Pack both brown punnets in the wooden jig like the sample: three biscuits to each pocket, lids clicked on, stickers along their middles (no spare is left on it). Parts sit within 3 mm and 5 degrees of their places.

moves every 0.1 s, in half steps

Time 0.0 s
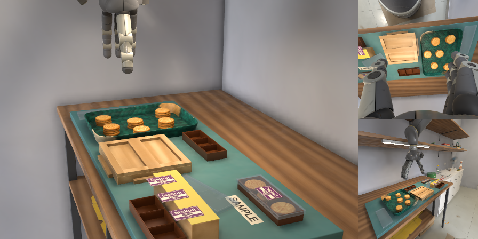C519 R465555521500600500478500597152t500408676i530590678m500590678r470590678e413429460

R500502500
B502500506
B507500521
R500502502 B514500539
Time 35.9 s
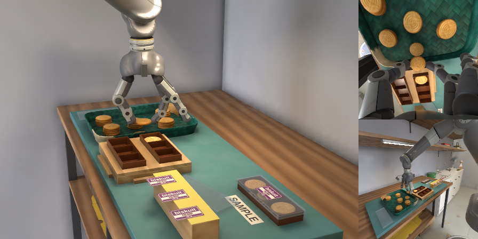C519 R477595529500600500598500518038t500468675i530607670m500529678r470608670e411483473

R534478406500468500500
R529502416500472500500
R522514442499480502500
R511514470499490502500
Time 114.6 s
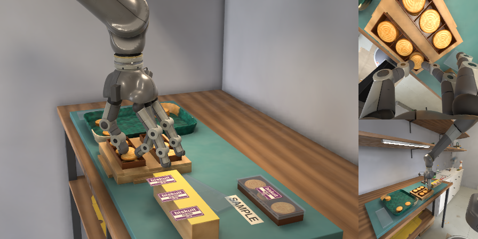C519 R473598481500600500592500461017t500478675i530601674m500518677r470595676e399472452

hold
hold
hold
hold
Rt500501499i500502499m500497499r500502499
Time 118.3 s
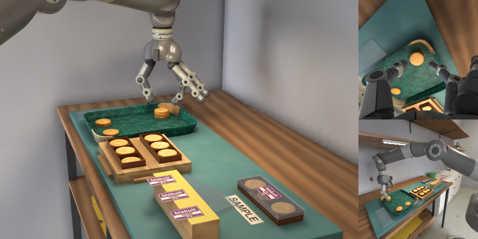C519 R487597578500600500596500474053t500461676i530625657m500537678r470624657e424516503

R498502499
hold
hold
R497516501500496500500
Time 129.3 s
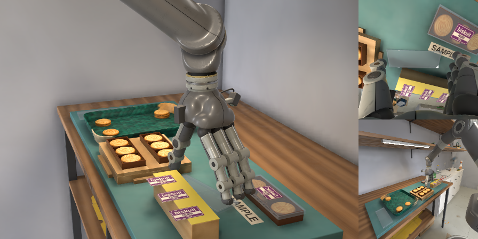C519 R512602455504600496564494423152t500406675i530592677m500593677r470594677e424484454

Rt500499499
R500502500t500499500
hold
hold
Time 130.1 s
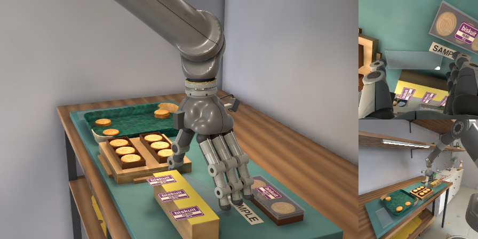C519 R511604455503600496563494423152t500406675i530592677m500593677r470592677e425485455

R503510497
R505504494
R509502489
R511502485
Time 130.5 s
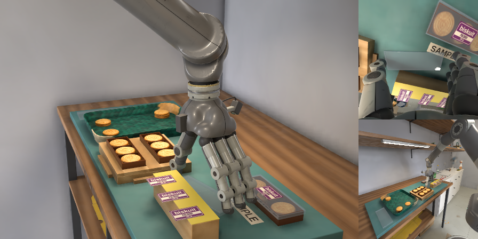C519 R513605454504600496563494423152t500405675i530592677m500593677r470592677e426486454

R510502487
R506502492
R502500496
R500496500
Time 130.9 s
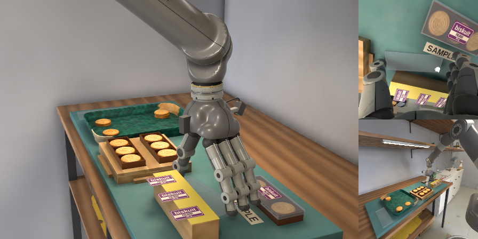C519 R514605452503600496563495423152t500405675i530592677m500593677r470592677e427486454

R498486504
R496482505
R497488503
hold
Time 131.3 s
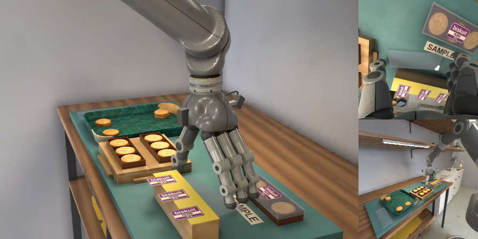C519 R513602453504600496563494423152t500405675i530592677m500593677r470592677e425485454

hold
hold
hold
R497500501502504501500
R493500501505506504500
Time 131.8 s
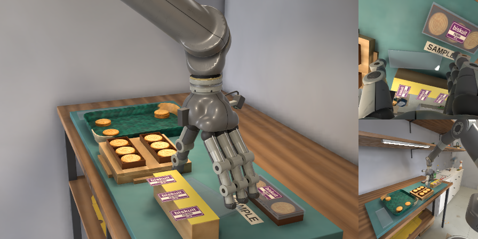C519 R513602453503600496562495422152t500405675i530592677m500593677r470592677e425485454

R494506499506506505500
R496512500505506504500
hold
R498504499
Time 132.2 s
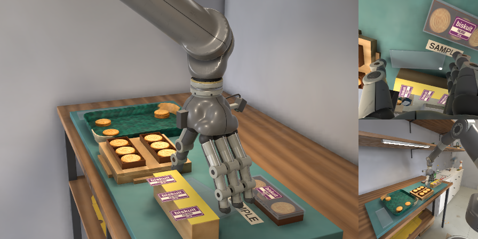C519 R512603453500600499559499420152t500405675i530592677m500593677r470592677e426486453

hold
hold
hold
hold
hold
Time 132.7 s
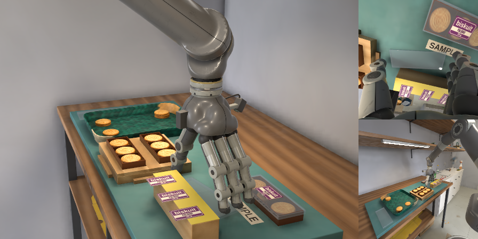C519 R512603453500600499559499420152t500405675i530592677m500593677r470592677e426486453

R500514500502502501500
R499528502
R499532502
R497524501
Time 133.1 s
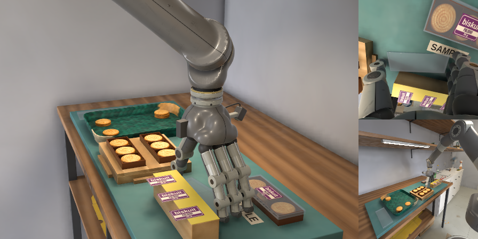C519 R512607453500600500559500419152t500405675i530592677m500593677r470592677e428487453

R498514499
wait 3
Rm500499500
hold
hold
R500502500t500506501i500493501m500495501r500495501
Ri500491501m500491501
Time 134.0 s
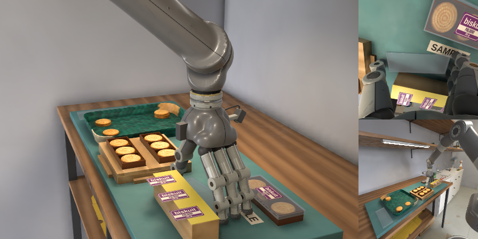C519 R512609453500600500559500419152t500406675i530591677m500591677r470591677e429487453

R500502500t500504501m500493501r500495501
Rt500501501i500498501m500499501
Rt500506502i500498501m500499501
Rt500509504i500496502m500497502
Rr500498501
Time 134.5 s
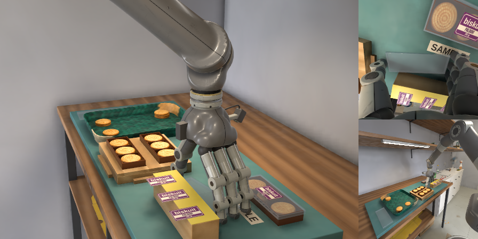C519 R512608453500600500559500419152t500409676i530587678m500587678r470588678e429487453

Rt500508503i500495502m500496501
Rr500497501
R500502500
R504490502
R506474507500502500500
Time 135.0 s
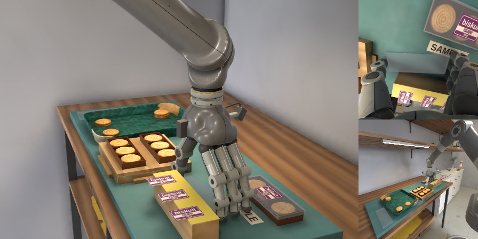C519 R512607453500600500558500419152t500409676i530587678m500587678r470587678e428487453

R498456523500504500500
R486446542500506500500
R468448567500510500500
R457458586500512500500
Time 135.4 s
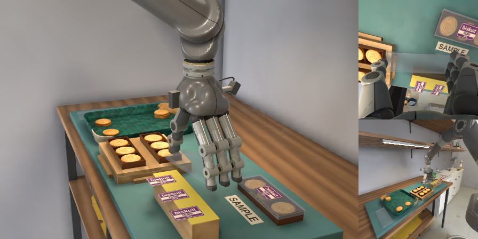C519 R507595465500600500553500415152t500409676i530587678m500587678r470587678e421483455

R449472598500514500500
R448484602500514500500
R448496602499514502500
R449504598501514503500
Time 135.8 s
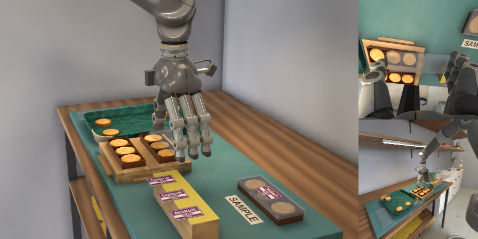C519 R495592487500600500543500410152t500409676i530587678m500587678r470587678e412479461

R456512588502514501500
R464518571502510501500
R474524548502506501500
R486524527500504500500
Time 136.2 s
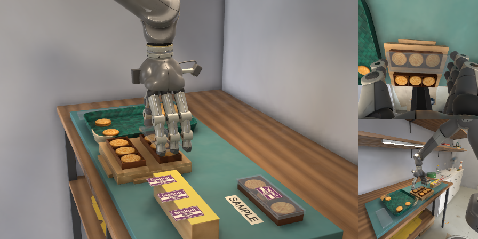C519 R488596500500600500537500407152t500409676i530587678m500587678r470587678e409479466

R495514511
hold
R501502498502500501500
R501502498
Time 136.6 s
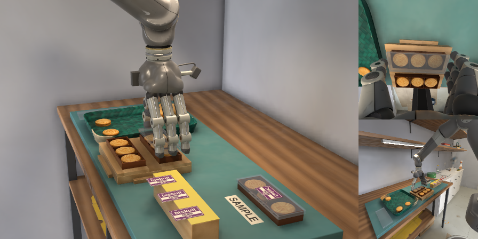C519 R488597501500600500536501407152t500409676i530587678m500587678r470587678e409480467

hold
hold
hold
R498508499
R498514499498498499500
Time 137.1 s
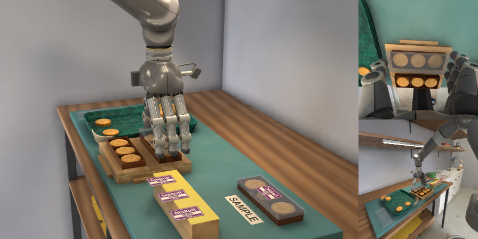C519 R488597501500600501536501407152t500409676i530587678m500587678r470587678e409480467

R498516499
R500514500
R500510500
hold
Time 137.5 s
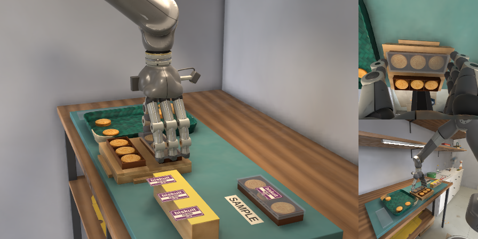C519 R488600501500600500537500407152t500409676i530587678m500587678r470587678e410480468

hold
hold
Rt500506502m500495502
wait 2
Rt500503502i500498501m500498501r500499501
Rt500501500i500501500m500501500r500501500
Rt500499500i500502500m500502500r500502500
Rt500498500i500503500m500503500r500503500
Rt500496499i500504500m500504500r500504499
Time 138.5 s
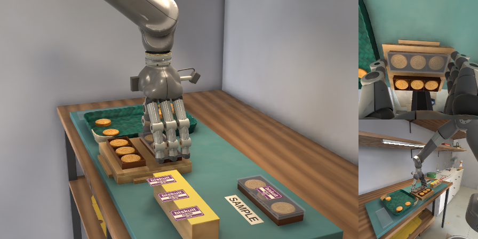C519 R488600501500600500537500407152t500407675i530589678m500590678r470590678e410480468

Rt500496498i500506498m500505498r500505498
Ri500504498
hold
Rr500501499
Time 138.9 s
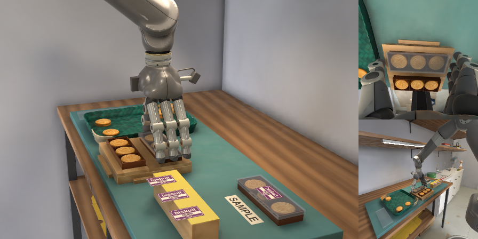C519 R488600501500600500537500407152t500403674i530595676m500594676r470594676e410480468

hold
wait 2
R499494502
R498478504500498500500
R489472519500490500500
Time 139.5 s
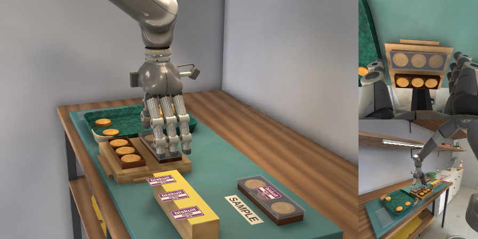C519 R487596502500600500539500408152t500403673i530595676m500594676r470595676e409480467

R475476546500476500500
R461484572500462500500
R452490592500454500500
R449494598500450500500
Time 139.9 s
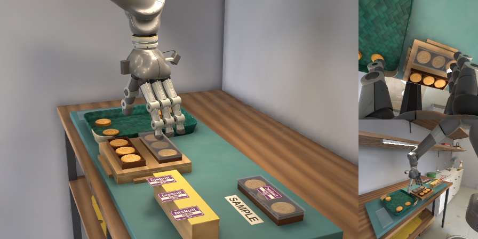C519 R478593519500600500564500423152t500403673i530595676m500595676r470595676e405479469

R446496601500448500500
R446498601500448500500
R447500599500450500500
R449502600502450501500
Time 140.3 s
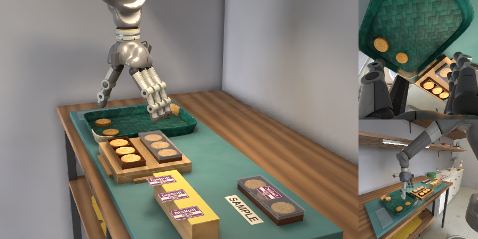C519 R466592541501600500589499455152t500403673i530595676m500595676r470595676e404481475

R448504602502450501500
R447508599500450500500
R446510601500448500500
R449512600502448501500
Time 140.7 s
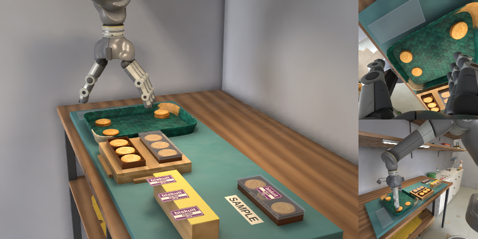C519 R455593560500600499599499488152t500403673i530595676m500595676r470595676e404486485

R449516598502450501500
R449524593502452501500
R454532589503456499500
R463536567503466499500
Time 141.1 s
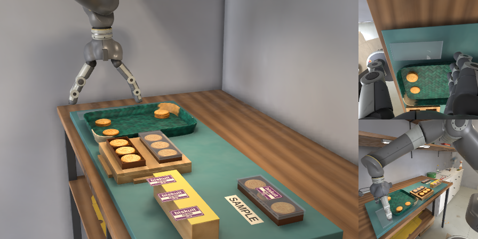C519 R442599583500600500596500528152t500403673i530595676m500595676r470595676e405495497

R478536538502480501500
R493526516502492501500
R500512504
R500504500
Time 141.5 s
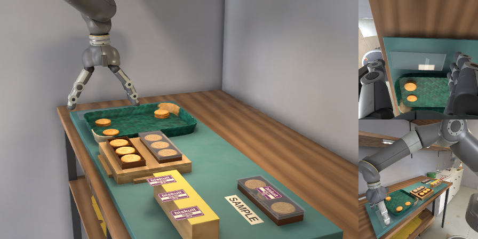C519 R440603587500600500594500535152t500403673i530595676m500595676r470595676e405500501

hold
hold
hold
hold
R501514498498500499500t500504502i500499500m500499500
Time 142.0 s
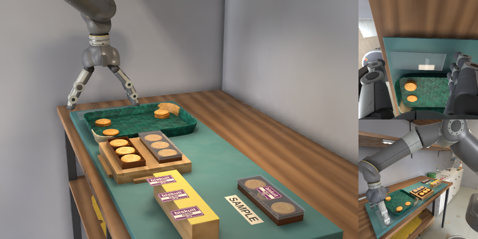C519 R440603587500600501594500534152t500403673i530595676m500594676r470595676e405500501

R503526499t500507503i500498501m500497501r500498501
R503530499t500502501i500499500m500499500r500499500
R501526498t500503502i500499501m500499501r500498501
R499516497t500504502i500498501m500498501r500498501
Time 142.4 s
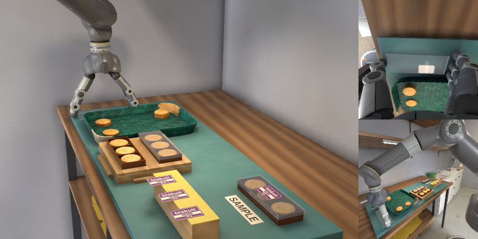C519 R441609586500600500594500534152t500407676i530593676m500593677r470593676e406502502

hold
R500502500501500498500t500505502i500498501m500498501r500498501
Rt500503501i500498501m500498501
Rt500502501
Rt500496499i500501500m500502500r500501500
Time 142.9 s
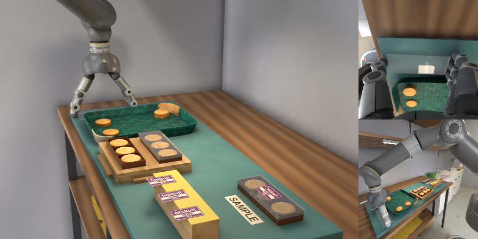C519 R441609586500600500594500535152t500409676i530591678m500590678r470591677e406502502

Rt500496498
Rt500496498
Rt500504500i500496501m500494501r500496501
Rt500506501i500494501m500493501r500494501
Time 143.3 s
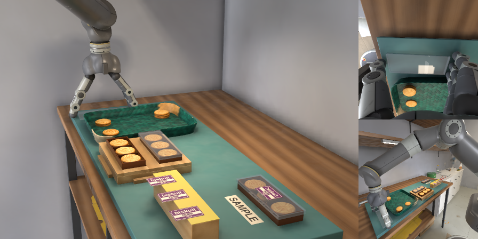C519 R441609586501600500594499535152t500406675i530592677m500591678r470591677e406502502

R500500500r500496501
R500500500i500495500m500501500r500495500
Rt500504502i500500501m500499501r500499501
Rt500507503i500499501m500496501r500498501
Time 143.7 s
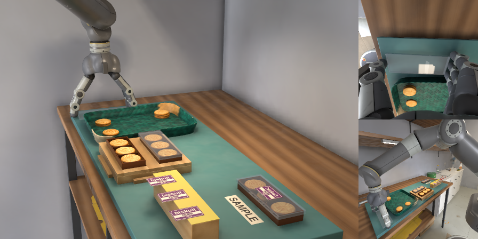C519 R441608586501600500594499535152t500408675i530587678m500589678r470587678e406501502

Rt500508503i500498501m500496501r500497501
Ri500497501
Rr500496501
hold
R500500500
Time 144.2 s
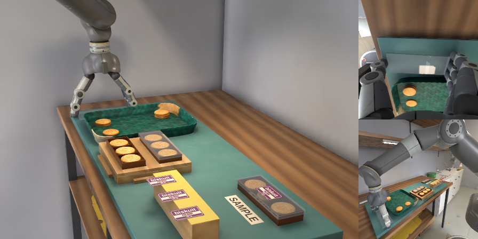C519 R441608586501600500594499535152t500410676i530587678m500588678r470588678e406501502

R500488500
R501474498
R501462494500496500500
R505456485500492500500
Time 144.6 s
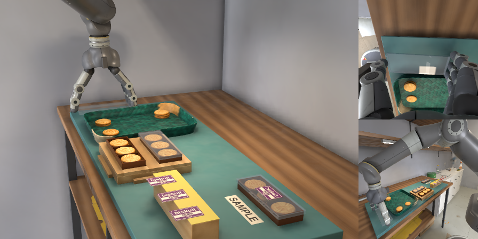C519 R441603586501600500593499536152t500410676i530587678m500588678r470588678e405499501

R513462457500480500500
R519472429499466502500
R524480408499456502500
R527486396500450500500
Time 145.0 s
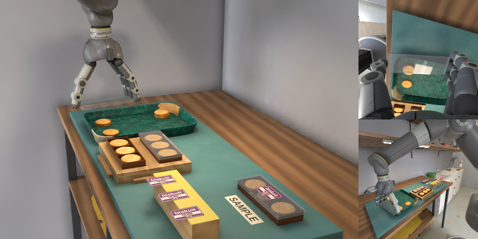C519 R445596572501600501582499557152t500410676i530587679m500588678r470588678e406490489

R529492392498448499500
R528494390497448501500
R529496392497448501500
R529496390497448501500
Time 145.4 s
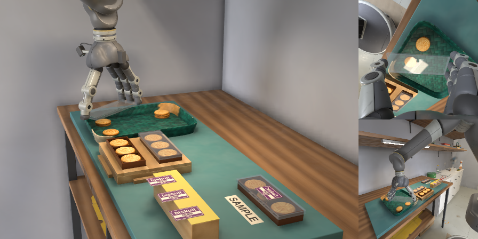C519 R451594551501600501557499582152t500410676i530587679m500588678r470588678e406480472

R527498391497448501500
R529502392499448502500
R529504392497446501500
R529504392498446499500
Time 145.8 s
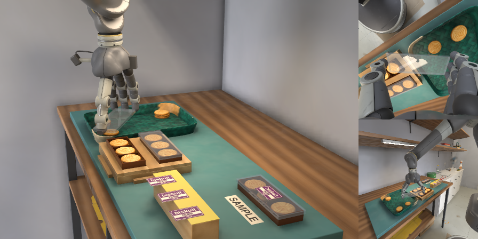C519 R458594524500600501514499599152t500410676i530587679m500588678r470588678e403475459

R529506392498448499500
R528506394497450501500
R524508408497456501500
R521510424498462499500t500505502m500496502r500495502
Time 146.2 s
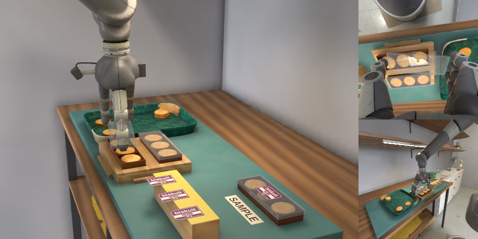C519 R465595501500600501477499597152t500410676i530587679m500588678r470588678e400472450

R513512447498472499500
R508512467497484501500
R505510485
hold
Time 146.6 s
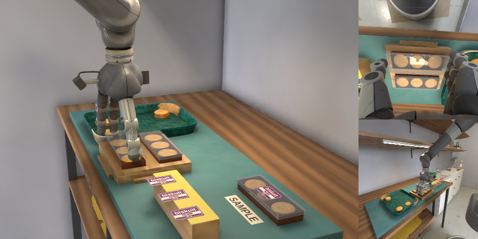C519 R467597493500600500463500593152t500409676i530587679m500587679r470587678e400472447

hold
hold
hold
R500508500
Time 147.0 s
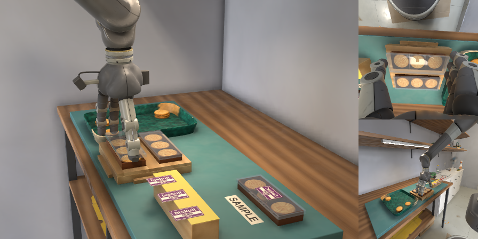C519 R467597493500600499463500593152t500409676i530587679m500587679r470587678e400472447

R500514500503498499500
R500516500
R500514500500500500500
R500510500
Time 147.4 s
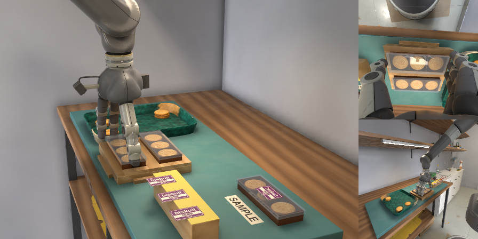C519 R467599493500600501462500593152t500409676i530587679m500587679r470587678e402472448

hold
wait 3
Rt500505501i500499500m500498500r500497501
Rt500502500m500499500r500499500
Rt500499500i500501500m500501500r500501500
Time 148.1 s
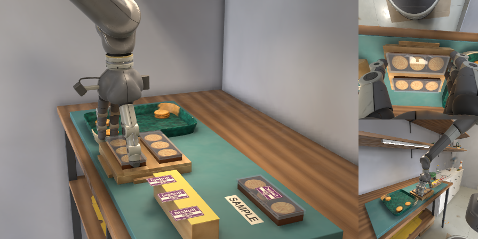C519 R467600493500600500463500593152t500409675i530587678m500588678r470588678e402472448

Rt500498500i500502500m500502500r500502500
Rt500497500i500504499m500503499r500503500
Rt500496498i500504498m500504498r500505498
Ri500505498m500504498
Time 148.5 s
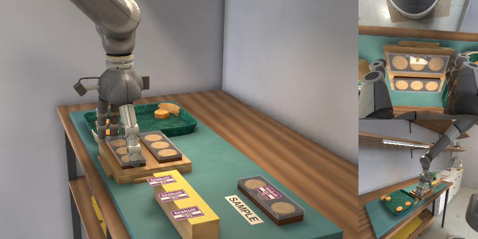C519 R467600493500600500463500593152t500405675i530590678m500591677r470591678e402472448

Rt500498499
Rm500502499r500502499
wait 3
R498500499
R498488499
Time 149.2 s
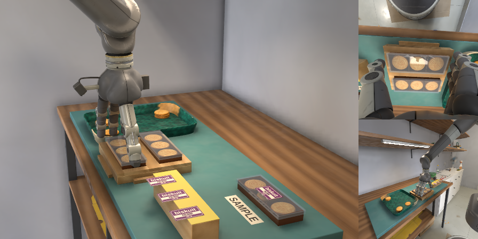C519 R467599493500600500463500593152t500403673i530594676m500594676r470594676e402472448

R500476500
R500472500
R500476500
hold
